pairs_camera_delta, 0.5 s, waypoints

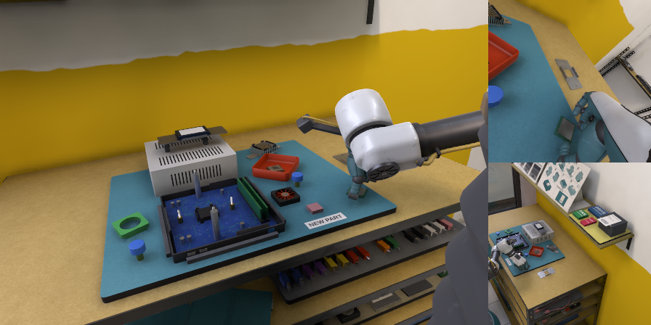R 242 59 637, 8 89 45, 53 -42 74, 30, tips 16 16 107, 16 78 107, 6 44 74, -10 40 66, -21 39 59. Base. Camera 356, -7 -90 -42

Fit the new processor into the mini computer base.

position x=+1 y=+11 z=+5 rotation rx=+0.1 ry=+0.0 rz=+0.0 grip=-1 thumb thumb_x=+0 thumb_y=-1 thumb_z=+0 index index_x=+0 index_y=+0 index_z=+0 middle middle_x=+0 middle_y=+0 middle_z=-1 ring ring_x=+0 ring_y=+0 ring_z=-1 little little_x=+0 little_y=+1 little_z=+0 | base forward=+0 left=+0 turn_left=+0.0
